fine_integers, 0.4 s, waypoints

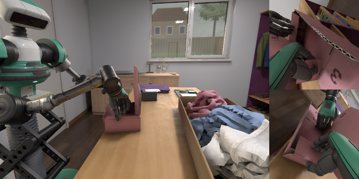R 556 -87 882, 12 7 -99, -10 99 5, 40, tips 16 21 124, 21 75 126, 4 76 125, -13 75 122, -28 77 109. L 553 128 824, 55 0 -83, -2 100 -2, 0, tips 11 -40 123, 18 -55 126, 4 -51 124, -12 -49 120, -27 -50 109. Base. Camera 709 -684 1131, -13 97 -21, 99 13 -1
55608,-8722,88162,-1475,30115,900,3969,1552,2058,12397,2080,7501,12556,403,7554,12515,-1266,7543,12188,-2780,7745,10935,55300,12822,82425,-371,25567,-165,0,1123,-3998,12271,1808,-5509,12582,388,-5083,12408,-1170,-4894,11959,-2717,-4968,10879,0,0,0

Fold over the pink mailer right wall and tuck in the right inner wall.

55677,-8499,88176,-1517,30102,1021,1886,1340,3507,12149,2077,7508,12554,402,7550,12518,-1263,7549,12185,-2774,7765,10934,55443,12824,82633,-341,26071,-380,0,1555,-6562,11115,1965,-3398,11660,450,-4581,12124,-1160,-4831,12026,-2697,-4956,10873,10,0,0
